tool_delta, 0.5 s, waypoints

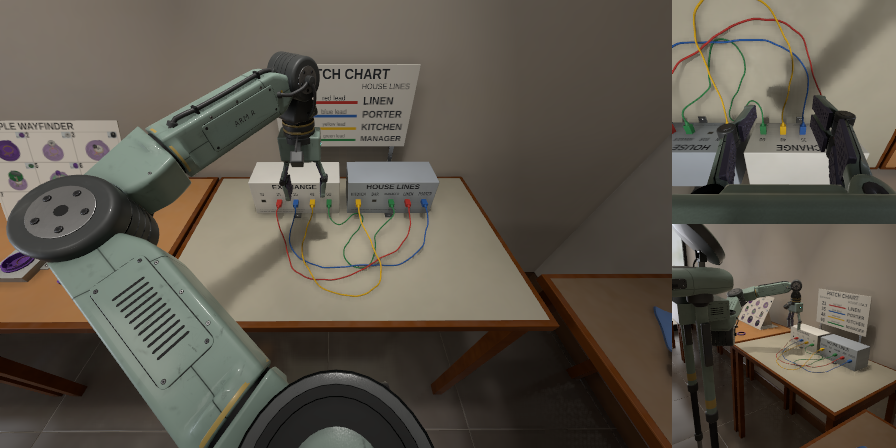R -75 363 484, 0 100 0, -100 0 -1, 70. Base. Head 0 45. Camera 551, 0 70 71, 100 0 0

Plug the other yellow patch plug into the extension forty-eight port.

done
